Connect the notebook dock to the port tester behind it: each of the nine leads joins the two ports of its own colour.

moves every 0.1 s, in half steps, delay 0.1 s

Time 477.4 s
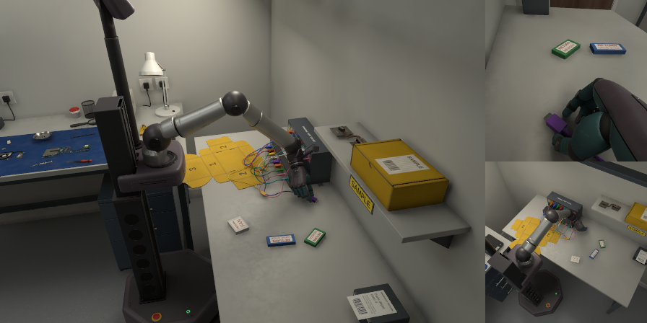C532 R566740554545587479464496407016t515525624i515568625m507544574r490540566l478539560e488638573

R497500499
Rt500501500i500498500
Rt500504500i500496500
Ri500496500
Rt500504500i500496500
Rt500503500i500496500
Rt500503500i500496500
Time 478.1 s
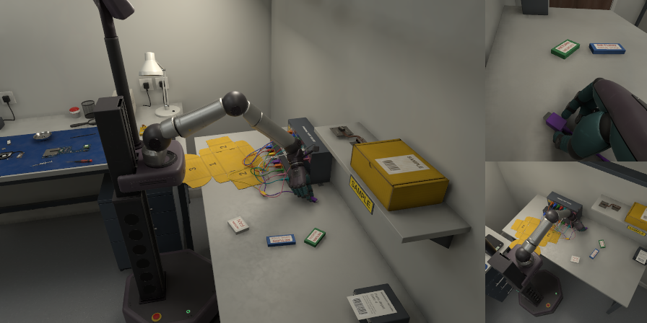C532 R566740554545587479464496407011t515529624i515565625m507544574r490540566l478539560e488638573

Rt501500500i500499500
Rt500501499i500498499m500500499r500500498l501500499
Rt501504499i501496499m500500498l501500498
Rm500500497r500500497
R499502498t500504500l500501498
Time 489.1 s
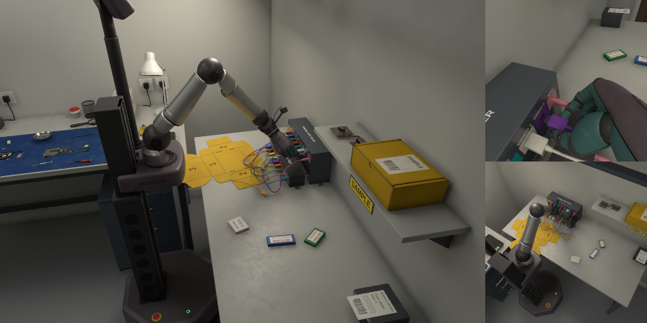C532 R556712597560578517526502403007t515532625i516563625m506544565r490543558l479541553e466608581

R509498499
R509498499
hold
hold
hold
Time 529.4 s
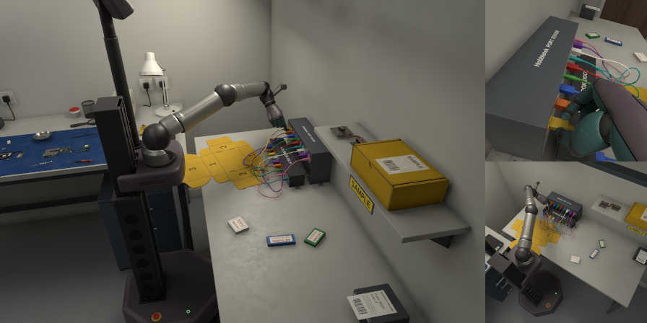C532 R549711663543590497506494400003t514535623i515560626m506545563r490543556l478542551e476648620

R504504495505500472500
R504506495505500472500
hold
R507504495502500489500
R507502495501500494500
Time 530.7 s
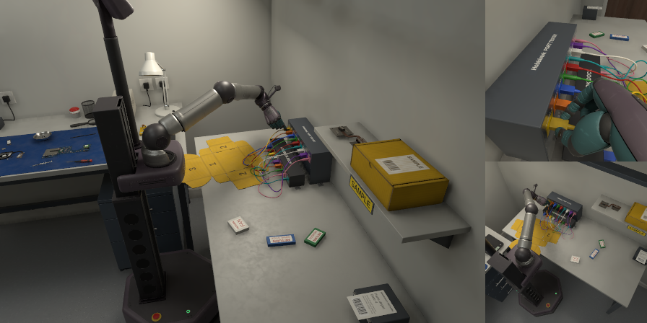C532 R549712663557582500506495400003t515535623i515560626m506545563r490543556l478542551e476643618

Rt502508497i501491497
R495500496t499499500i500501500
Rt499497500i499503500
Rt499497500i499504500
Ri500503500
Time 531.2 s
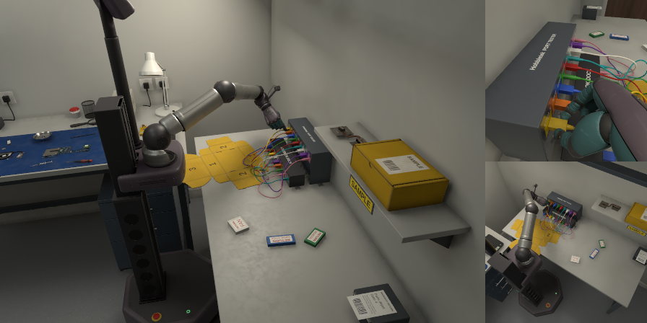C532 R548712663558582500506495400007t515532624i515562626m506545563r490543556l478542551e476642617

hold
Rt500499500m500498504r500499502l500498504
Rm500499504r500498507l500499503
R496490498m500500506l501498506
R493482497t501499501m500500503r500499503l500500503
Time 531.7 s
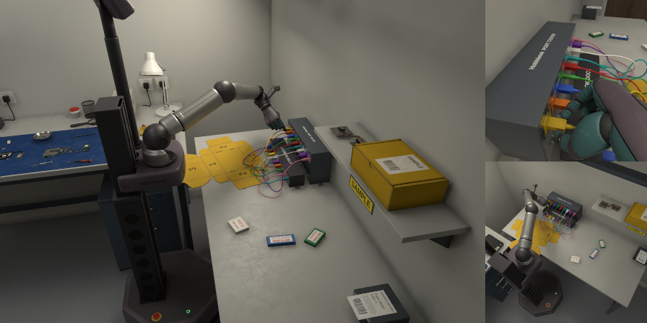C532 R548712663558582500506495400010t515530624i515565626m506544566r490541561l478541554e476642617

R485468496502498499500m500498505r500500502l500500503
R473460492502494499500t500499501m500498504r500500502l500500502
R455456487506488498500m500499504
R440458483506482498500r500500502
R440464483507482500500l501500501
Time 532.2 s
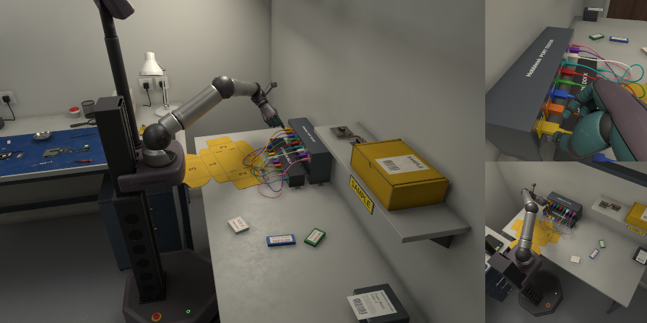C532 R544706662558581503510497401010t515529625i515565626m506542572r490541565l478540558e475636614

R449474486506484498500m500501501
R468484493m500501501l500499501
Rl500499501
hold
R498498497
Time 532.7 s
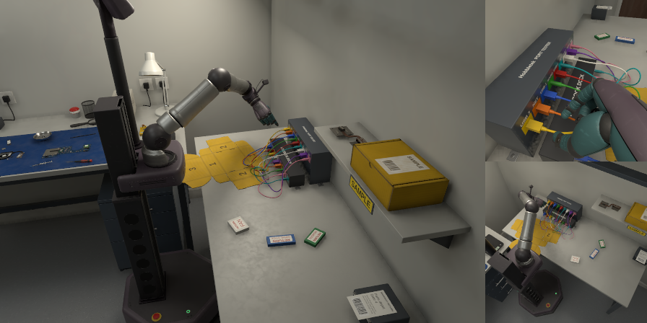C532 R536702661558581510518500402011t515528625i515565626m506543574r490541566l479539560e473626607

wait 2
R487498495501500502500t500497500i500503500
R474498491499498503500t500496500i500504500
R450496488499496503500t500491500i500509500
R428496484499492503500t500496500i499503500
R400496479499490503500t500490499i499510499
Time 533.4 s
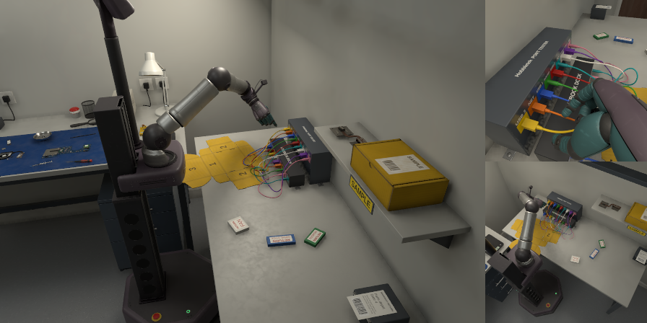C532 R533702660557581511519500402018t515524625i515570626m506543574r490540566l479539560e472624606

R383494474501488504500t500497499i500503499
R370494470499488506500t500493500i500507500
R365494469499488506500
R364496467497488507500
R365496469497488507500
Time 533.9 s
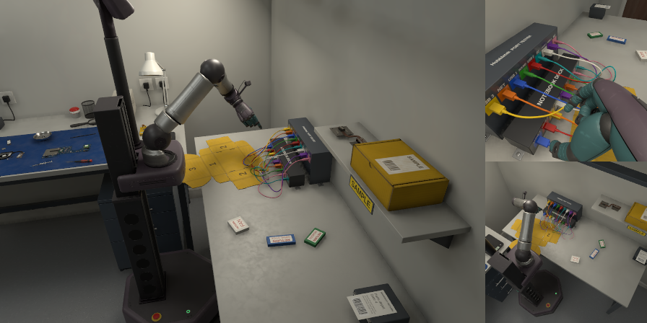C532 R511701656554583515526500404031t515515625i515579626m506543574r490540566l479539560e466614601

R376496471498488504500
R391496475498490504500
R416498480
R441498485499496503500
R466498489
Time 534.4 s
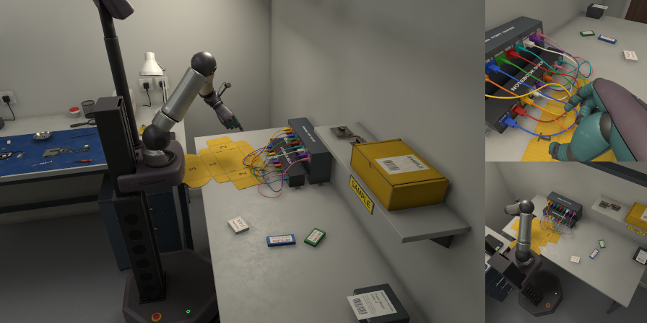C532 R488701651551584518533500406033t515514625i515580626m506543574r490540566l479539560e459606598

hold
hold
hold
hold
hold
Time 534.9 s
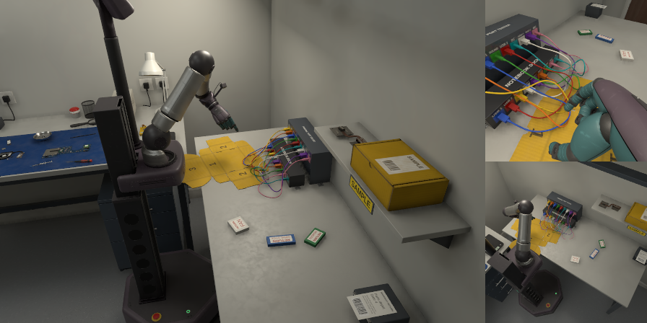C532 R484701650550585518534500406033t515514625i515580626m506543574r490540566l479539560e457605598

hold
hold
hold
hold
hold
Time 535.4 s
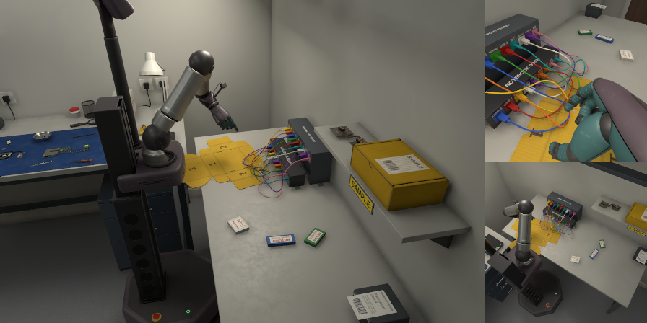C532 R484701650550585518534500406033t515514625i515580626m506543574r490540566l479539560e457605598

done
